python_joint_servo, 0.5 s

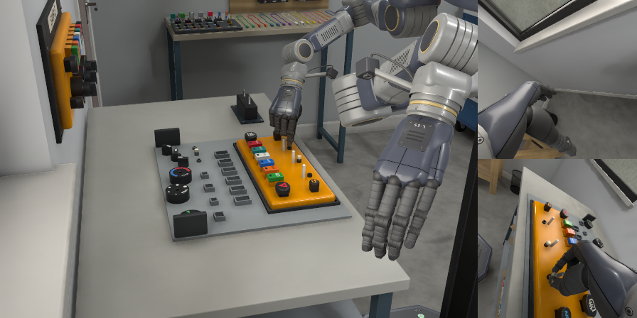R joints 86 81 -111 112 101 -43 -46, 375 -239 59, 2 2 -100, 50 87 2, 0, tips 15 35 124, 16 56 126, 7 44 66, -10 42 58, -21 41 53. L joints -2 83 58 91 -58 -93 -35, 473 505 282, 0 0 -100, -73 -68 0, 96, tips 15 12 123, 21 -106 124, 4 -106 125, -13 -107 122, -28 -104 102. Torso joints 608. Base. Camera 785 1051 673, -18 -88 -45, -98 21 -1
right.servo_j([1.503, 1.421, -1.937, 1.952, 1.755, -0.747, -0.798])
right.gripper.move(0.000)
right.move_thumb(0.015, 0.035, 0.124)
right.move_index(0.016, 0.056, 0.126)
right.move_middle(0.007, 0.044, 0.066)
right.move_ring(-0.010, 0.042, 0.058)
right.move_little(-0.021, 0.041, 0.053)
left.servo_j([-0.026, 1.441, 1.012, 1.593, -1.012, -1.616, -0.612])
left.gripper.move(0.096)
left.move_thumb(0.015, 0.012, 0.123)
left.move_index(0.021, -0.106, 0.124)
left.move_middle(0.004, -0.106, 0.125)
left.move_ring(-0.013, -0.107, 0.122)
left.move_little(-0.028, -0.104, 0.102)
torso.move(0.608)
base.move(0.000, 0.000, 0.000)

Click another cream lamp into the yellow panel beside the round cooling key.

right.servo_j([1.497, 1.402, -1.954, 1.939, 1.737, -0.735, -0.803])
right.move_thumb(0.016, 0.040, 0.123)
right.move_index(0.017, 0.052, 0.124)
right.move_ring(-0.010, 0.042, 0.059)
left.servo_j([-0.026, 1.441, 1.012, 1.592, -1.012, -1.615, -0.611])
